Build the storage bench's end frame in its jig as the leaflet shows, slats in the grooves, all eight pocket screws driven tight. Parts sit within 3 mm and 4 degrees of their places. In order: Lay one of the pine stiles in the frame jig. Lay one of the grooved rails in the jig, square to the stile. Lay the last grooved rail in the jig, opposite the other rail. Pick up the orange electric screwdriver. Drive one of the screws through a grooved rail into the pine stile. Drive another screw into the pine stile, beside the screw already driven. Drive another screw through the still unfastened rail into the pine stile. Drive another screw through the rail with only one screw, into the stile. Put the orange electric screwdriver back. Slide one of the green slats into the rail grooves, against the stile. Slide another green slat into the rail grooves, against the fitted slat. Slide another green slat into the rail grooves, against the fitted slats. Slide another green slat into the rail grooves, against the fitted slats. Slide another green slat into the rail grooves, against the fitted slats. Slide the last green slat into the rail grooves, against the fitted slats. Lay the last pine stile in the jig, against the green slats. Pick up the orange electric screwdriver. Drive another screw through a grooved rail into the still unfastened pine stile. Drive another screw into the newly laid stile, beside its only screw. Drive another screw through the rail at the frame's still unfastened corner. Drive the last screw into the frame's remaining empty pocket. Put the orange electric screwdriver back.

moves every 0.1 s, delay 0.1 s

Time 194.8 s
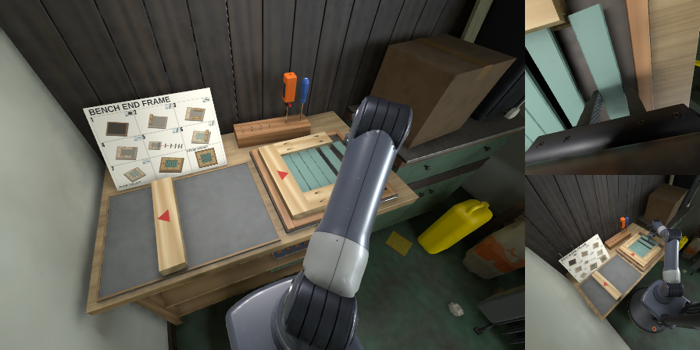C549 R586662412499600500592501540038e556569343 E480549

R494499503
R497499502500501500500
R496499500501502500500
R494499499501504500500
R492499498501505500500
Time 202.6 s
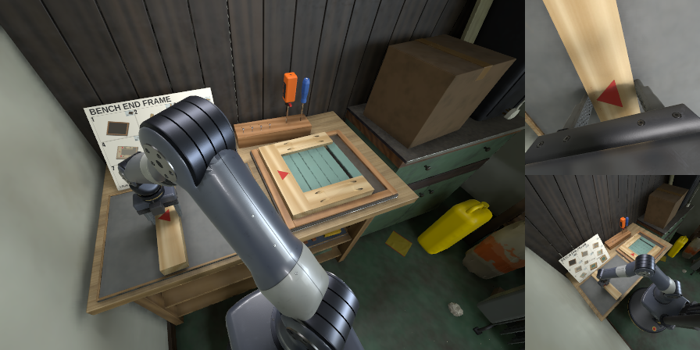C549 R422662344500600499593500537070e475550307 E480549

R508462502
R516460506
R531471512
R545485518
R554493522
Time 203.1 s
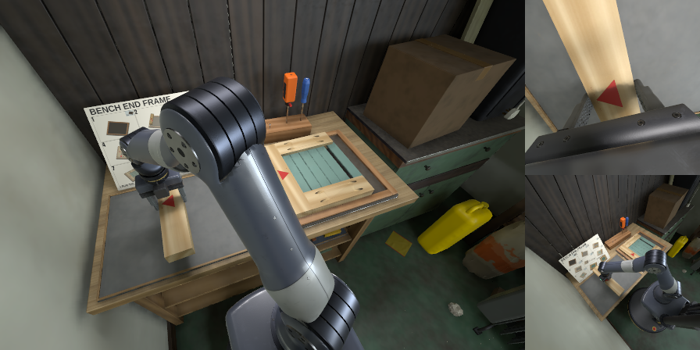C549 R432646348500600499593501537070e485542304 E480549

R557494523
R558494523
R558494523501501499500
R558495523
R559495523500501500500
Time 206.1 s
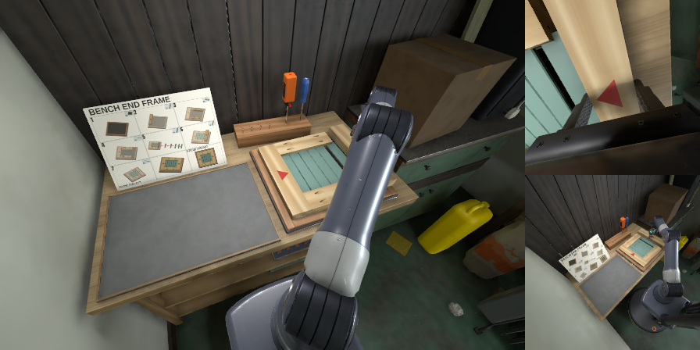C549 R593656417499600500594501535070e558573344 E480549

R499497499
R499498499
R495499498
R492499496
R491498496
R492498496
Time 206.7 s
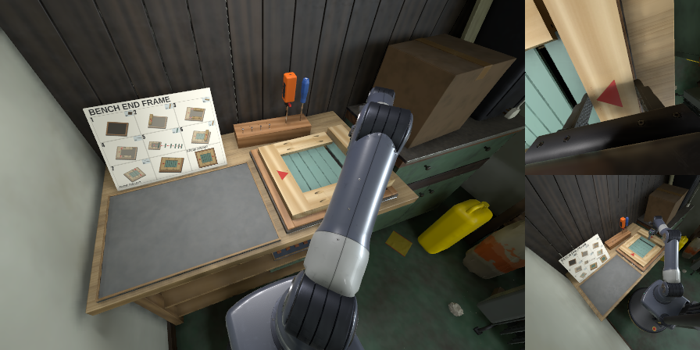C549 R591656416499600500594501535070e558572343 E480549

R491498496
R491497496
R495498497501500501500
R499500498503500501500
R500501497503500501500
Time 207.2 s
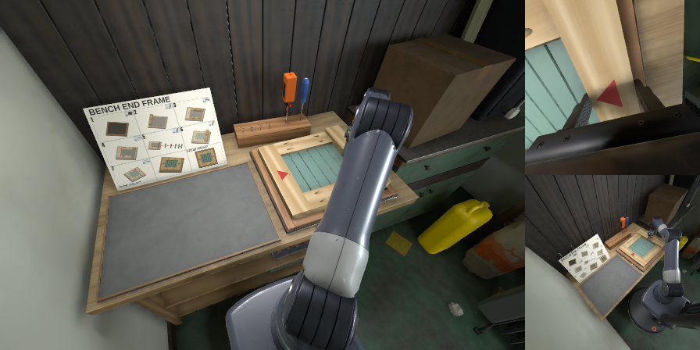C549 R588656415499600500594501534070e556568342 E480549

R501501497503500501500
R501500495
R502499493
hold
R501500497499500500500
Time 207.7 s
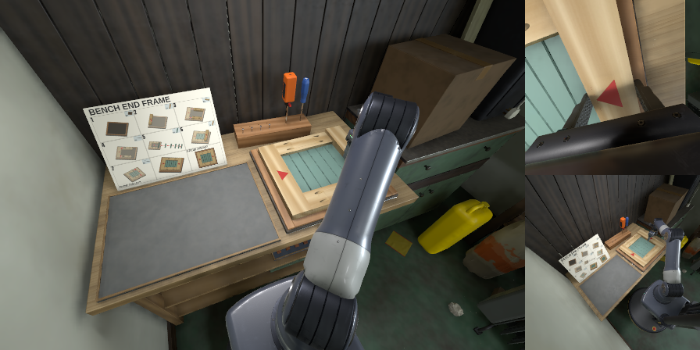C549 R588658413497600505594501534070e556566340 E480549

R500501498497500499500
R500502498497500499500
R500502499497500499500
R500502499
R500501499499500499500
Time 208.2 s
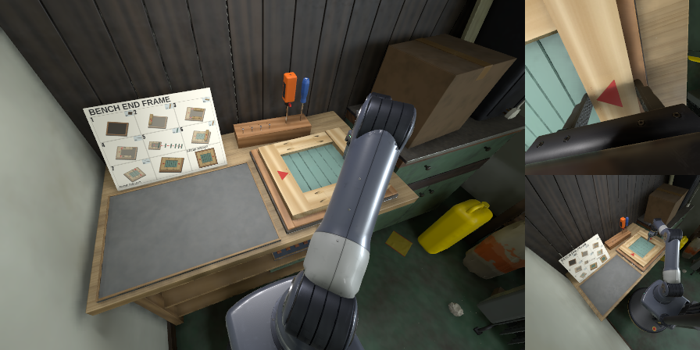C549 R588659413498600501594501534070e556568342 E480549

R500501500500500500512
R501500500500500500500
hold
hold
hold
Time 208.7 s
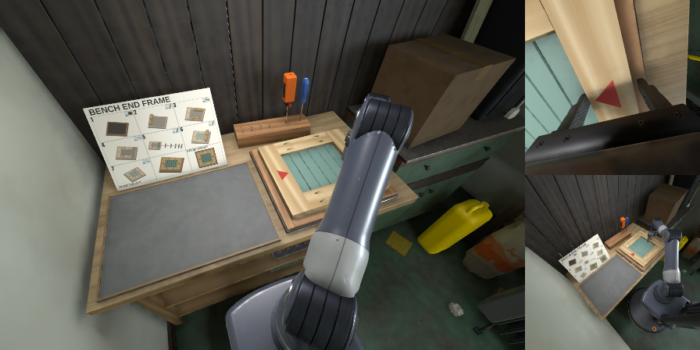C549 R589660414499600500594501534082e556570343 E480549

R499499499
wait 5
R498499498
hold
hold
hold
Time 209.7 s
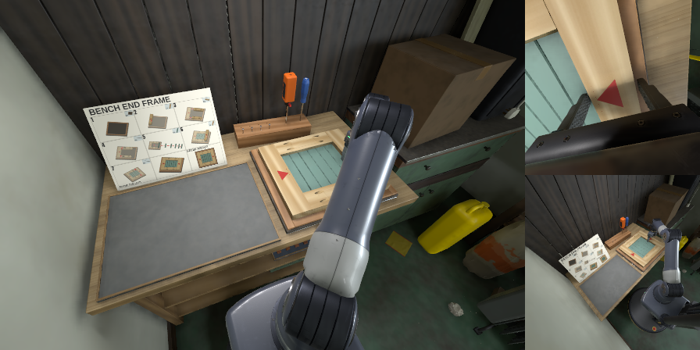C549 R588660413499600500594501534082e556569343 E480549

R500487499
R499474499501500500482
R497462501503499501500
R494458503506498503500
R490467507513497505500
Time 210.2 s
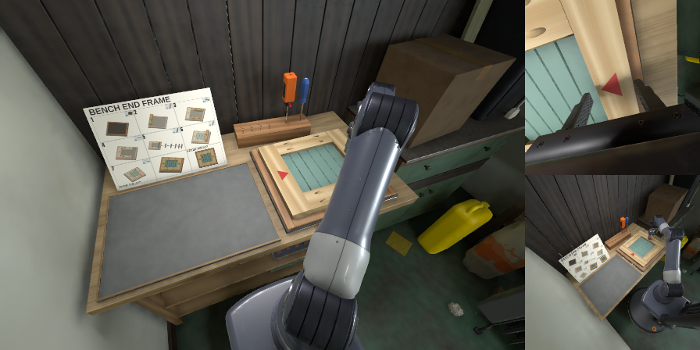C549 R587648414498600503594501535068e555565340 E480549

R484479511519496507500
R480485513523496507500
R478485515526497507500
R475482517528499506500
R474481517527501504500
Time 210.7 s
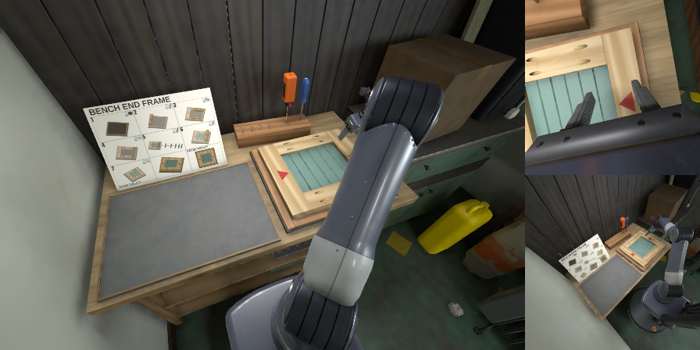C549 R577637421485590542591497540064e552552329 E480549

R471480519527504503500
R469480520526506502500
R468480519522506502500
R466481519519505503500
R463483520517503505500
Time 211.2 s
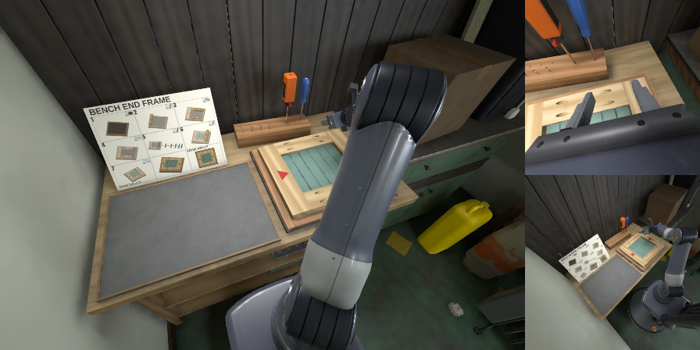C549 R561626432486561578595485528064e544544321 E480549

R463485519515500508500
R462486519516498511500
R461486520519496513500
R463487519520496513500
R467488517522497512500
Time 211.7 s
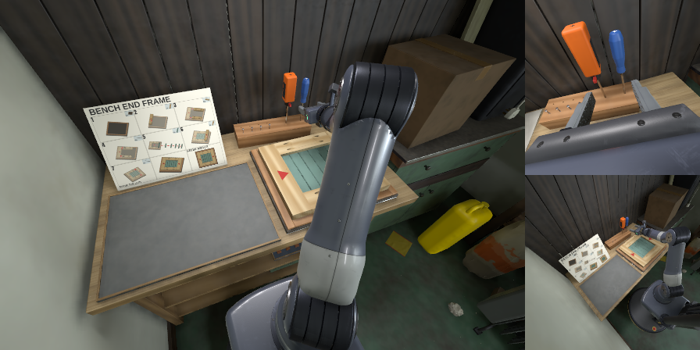C549 R540619443477530592596494526064e538545326 E480549

R473491514520499510500
R481493513516501507500
R486495517510501504500
R490497520504500502500
R495499513
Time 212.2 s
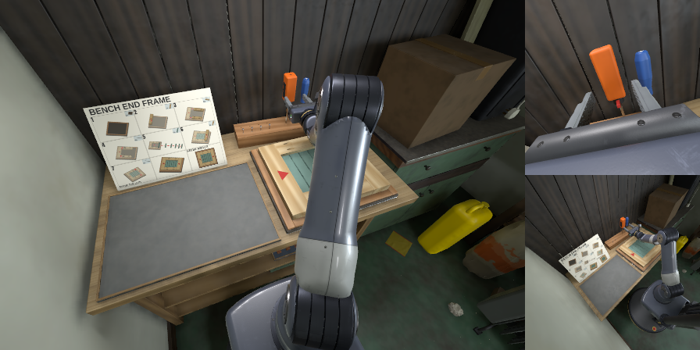C549 R528616452474501597597500526064e535554337 E480549

R499499503501500500500
hold
R500499499
R499499501
R496499511
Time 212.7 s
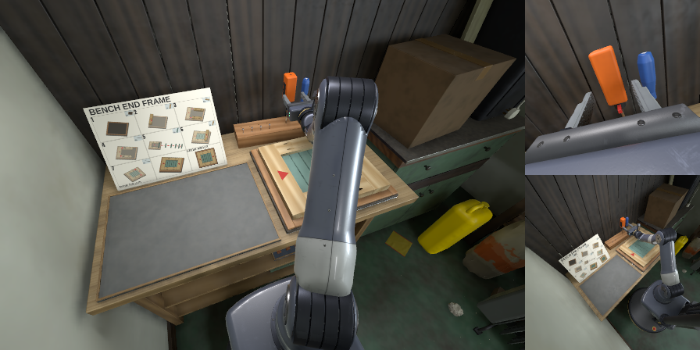C549 R528616455474500597597500526064e534556339 E480549

R493499522501499500500
R492500526
R493500525501500499500
R494499521
R495498517
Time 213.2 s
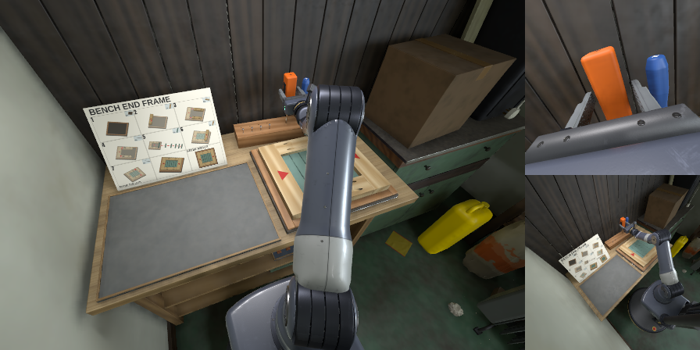C549 R524616467473499596596499527064e532563345 E480549

R497498509
hold
R501499499
hold
R501500499500500500460
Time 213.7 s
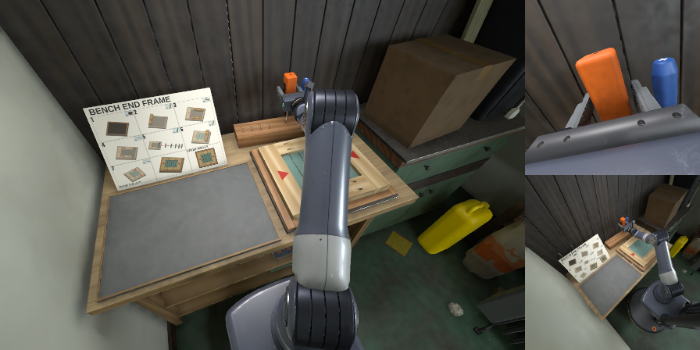C549 R523616471473499596596499527064e532566347 E480549

R500499498500500500460
R500499498500500500460
R500499499500500500460
R501499499500500500460
R501499499500500500490
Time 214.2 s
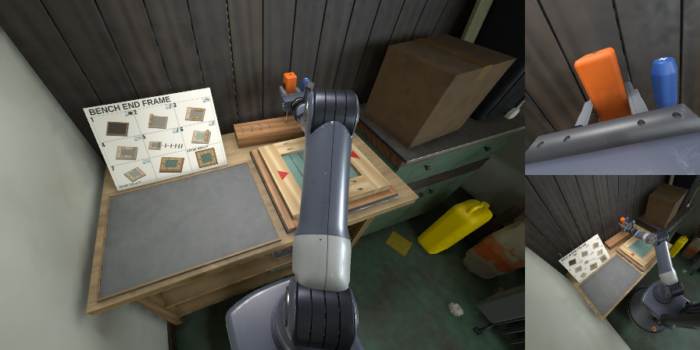C549 R523616471473499596596499527042e532566347 E480549

R500499499500500500490
R500499499500500500490
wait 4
R500487498
R500475498
R500465498
R500464498
R498458497501499500500
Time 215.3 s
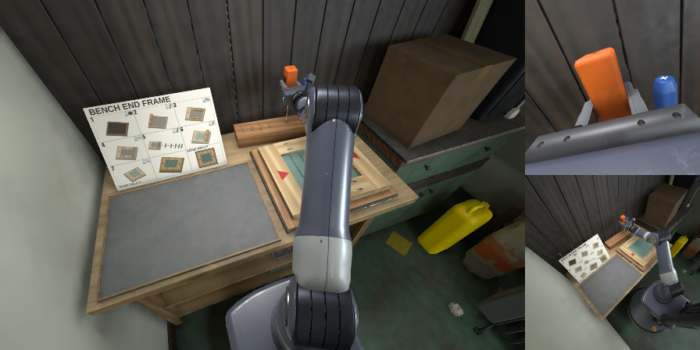C549 R523608470473499596596499527042e531562344 E480549

R495458496501496500500
R486470492500490500500
R477485488500484500500
R470495486499480500500
R467498484499477500500
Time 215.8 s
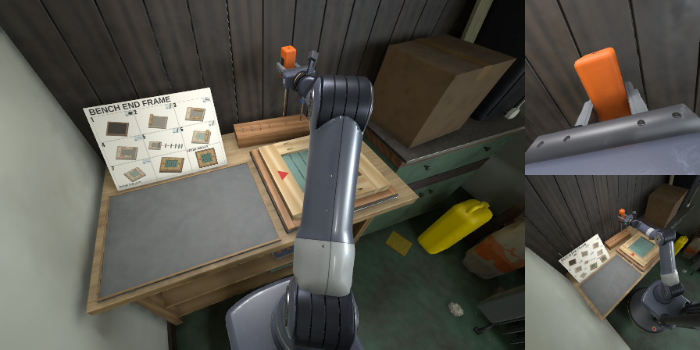C549 R517591467460499592592499540042e532555338 E480549

R469499484499479500500
R475500486499483500500
R483505490500488500500
R491510494500493501500
R496507497500496501500
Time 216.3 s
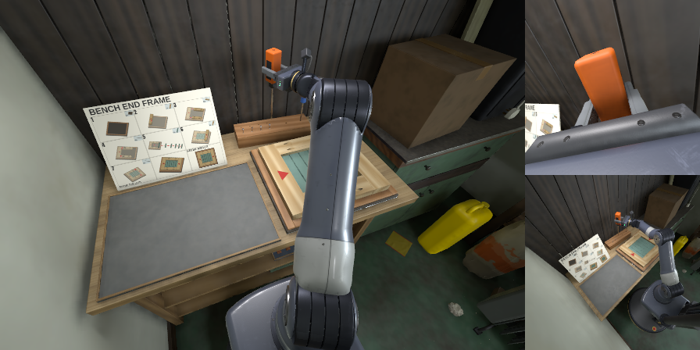C549 R502592461432501573573500568042e533558341 E480549

hold
R500499498
hold
R500499499
R500501499
R500504499500501499500
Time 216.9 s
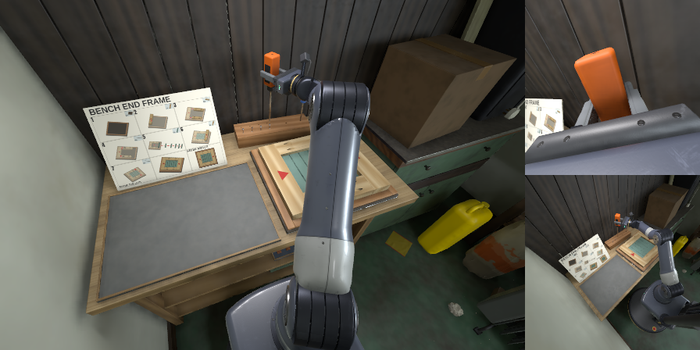C549 R501594460429500571571501571042e533560342 E480549

R500506499
R500505498500500500500
R500505498
R500506499
hold
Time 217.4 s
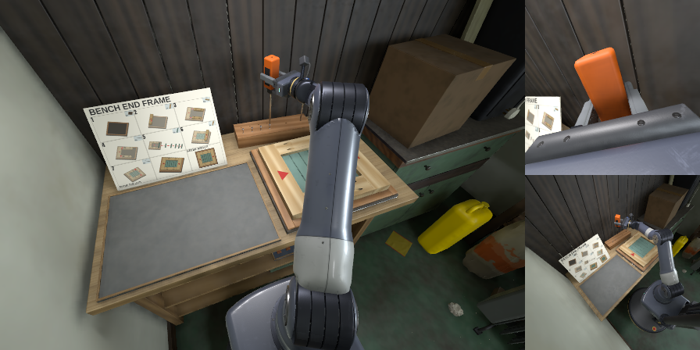C549 R501597460430500571571500570042e533560343 E480549

R500507500
hold
hold
hold
R500504500
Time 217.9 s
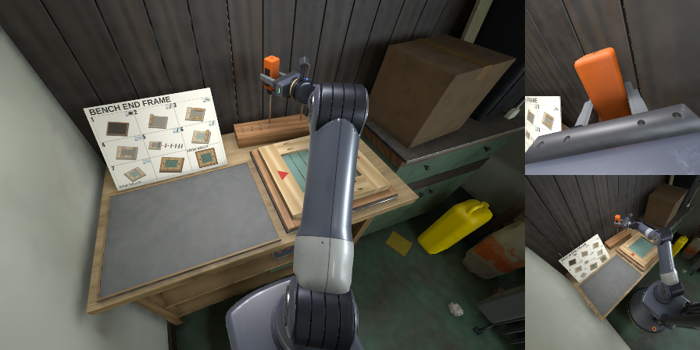C549 R501597460429500571571500571042e533561343 E480549

R500500500
R500494499
R500482499
R500470499
R500467498
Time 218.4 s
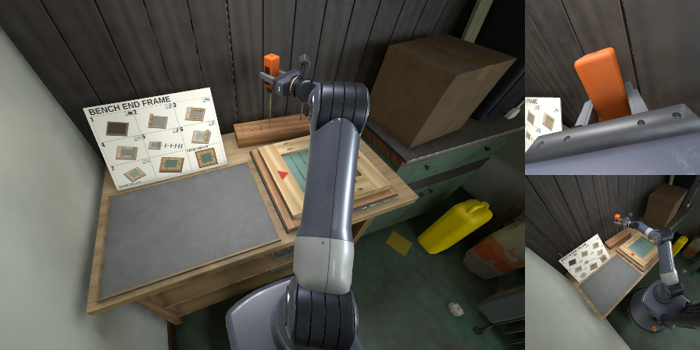C549 R501594460430501571571501570042e533559341 E480549

R500468498
R501480498
R501492499
hold
hold
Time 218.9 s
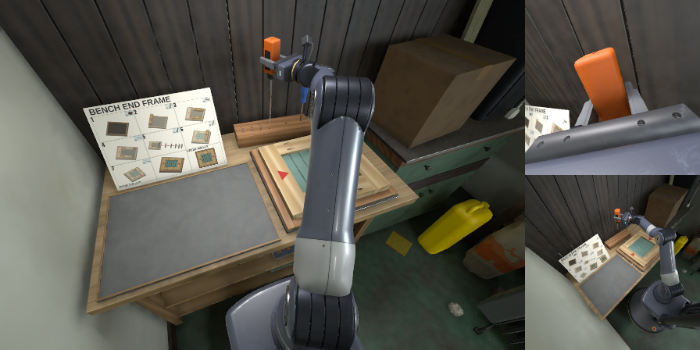C549 R501583460430501571571501570042e532556339 E480549

R504495487500498497500
R508492474500496493500
R513490462499494489500
R515491452499493486500
R513494445499491484500
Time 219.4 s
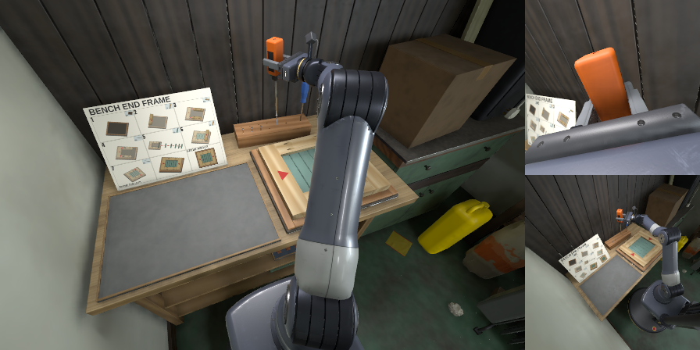C549 R504580450426508567567494574042e534549332 E480549

R507501442498490482500
R497513442498489479500
R489524444498488478500
R486532445498488479500
R488534446498488480500
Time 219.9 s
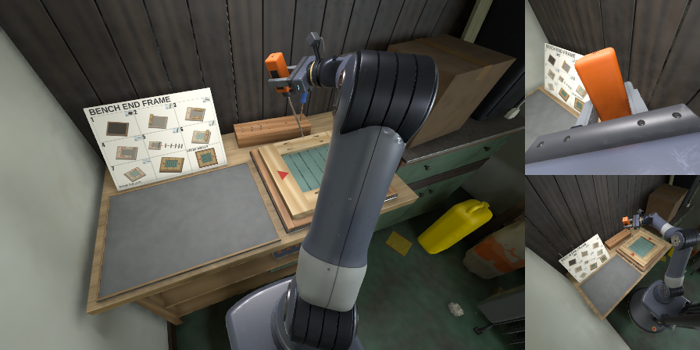C549 R506585420423536553547476585042e533536312 E480549

R491536447498489480500
R494536448498489481500
R497536448498490481500
R500537448498490482500
R502537449498490483500
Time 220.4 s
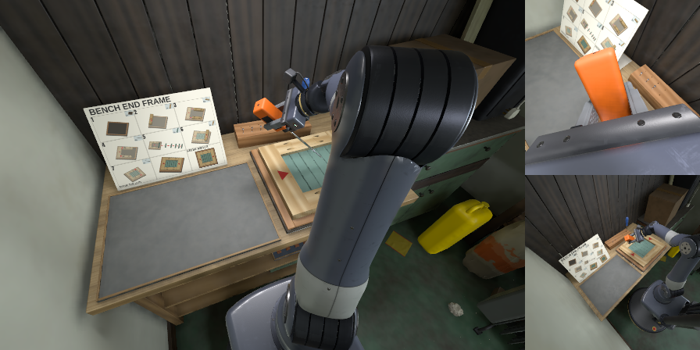C549 R502605392433564537518466592042e528530295 E480549

R505538450498491483500
R508537451498491483500
R510537451498491484500
R512536452499492484500
R514535454499492485500
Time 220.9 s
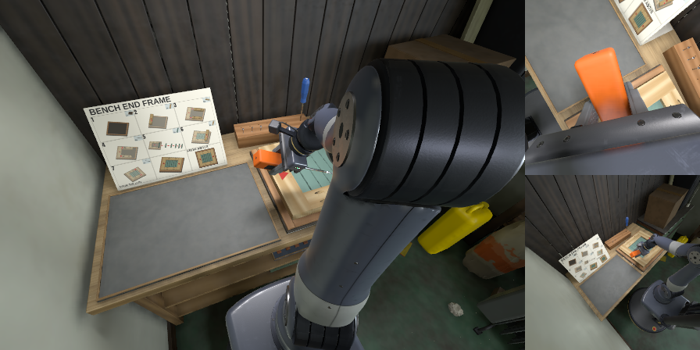C549 R505626364451584524491467594042e526527282 E480549

R515530463498494488500
R516524474499495491500
R517517488499497495500
R516511499
R511506503
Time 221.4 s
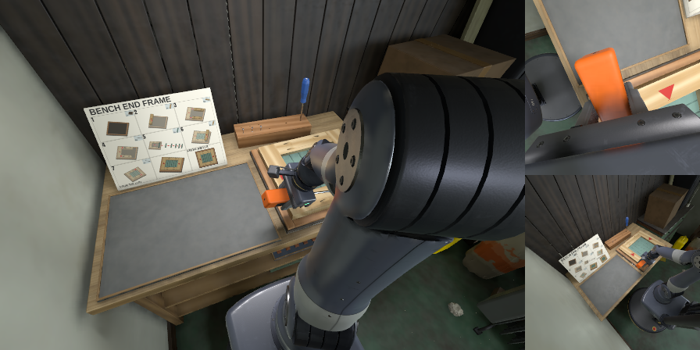C549 R513641347466592519474472593042e525527278 E480549

hold
hold
hold
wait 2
R500499501500500499500
hold
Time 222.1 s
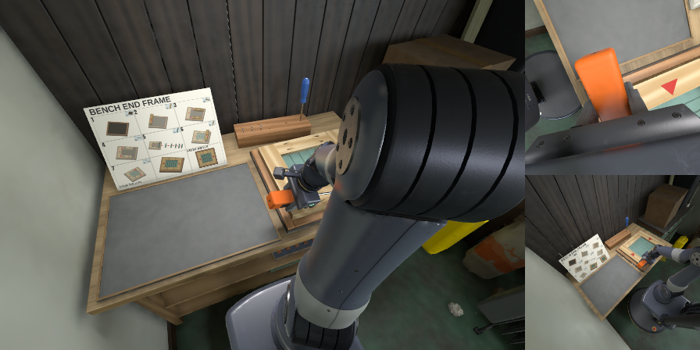C549 R516643348467593518475473593042e526527281 E480549

hold
hold
R506502501
R511504503500500501500
R515504505
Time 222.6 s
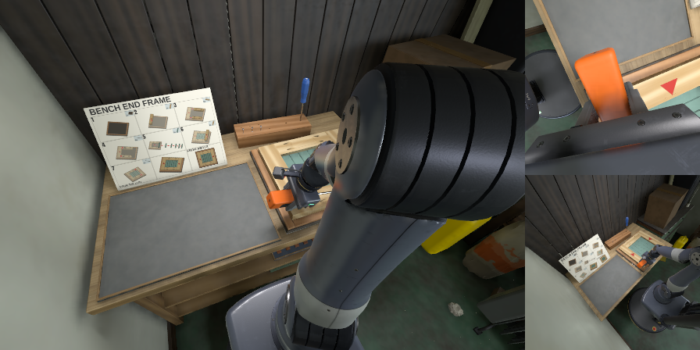C549 R516644348467593518474473593042e526527282 E480549

R516504506
R517504506
R517504506
R516504505
R514504504
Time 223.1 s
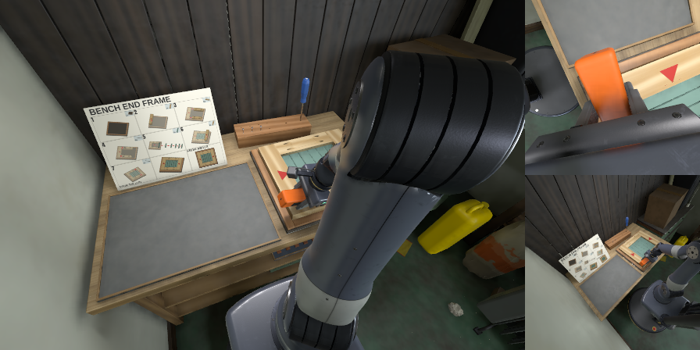C549 R525646352466592518475473593042e529528289 E480549

R512504504
R511504503
R510503503
R510502503
R509502503
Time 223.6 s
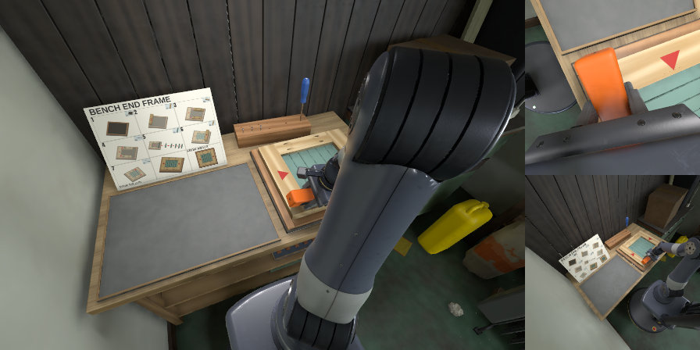C549 R531649354467593518475472593042e532529293 E480549

R509502504
R509502504
hold
hold
R509500505
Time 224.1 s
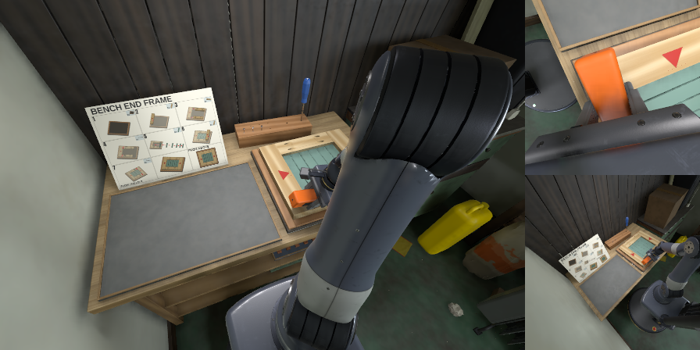C549 R533650354467593518474473593042e534530295 E480549

hold
hold
R509501505501501500500
R509501505
hold
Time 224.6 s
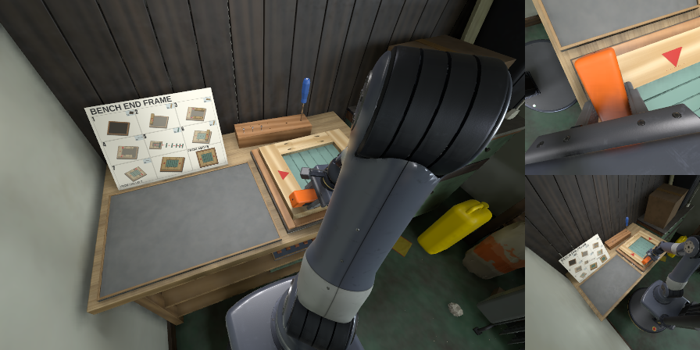C549 R533650354467593518474473593042e534530296 E480549

R509500505
R509500505
R509500505
R509500505
hold
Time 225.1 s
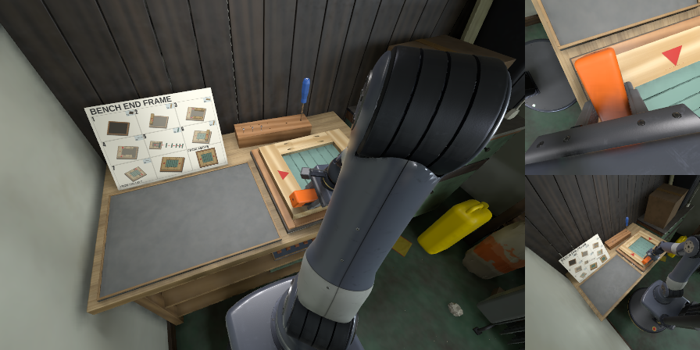C549 R534650355467593518474473593042e534530296 E480549

R509500505
hold
R509501504
hold
hold
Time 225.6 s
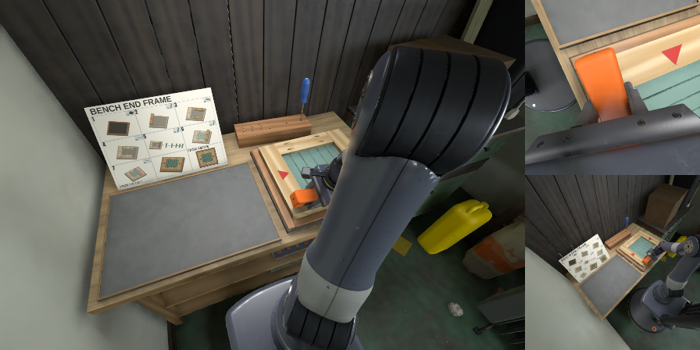C549 R534650355467593518474473593042e535530296 E480549

R508500505
hold
R508500504
R508500504
R508500504
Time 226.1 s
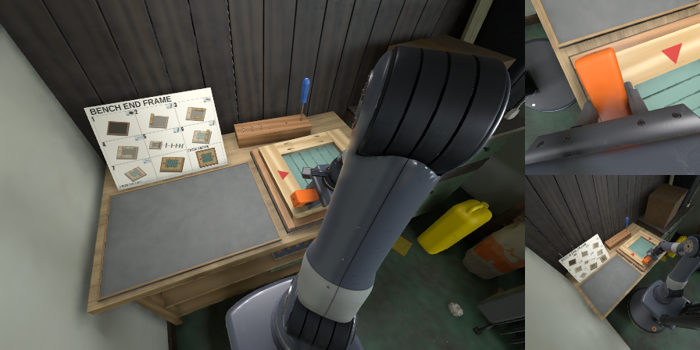C549 R535650355467593518474473593042e535530296 E480549

R508500504
hold
R508500504
hold
hold
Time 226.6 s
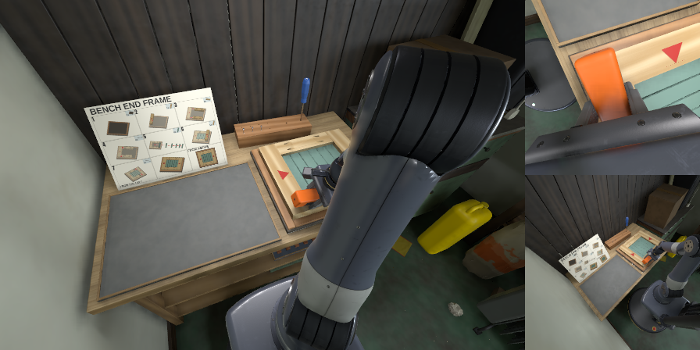C549 R535650355467593517474473593042e535530297 E480549

R507500504
R507500504
R507500504
R507500504
hold
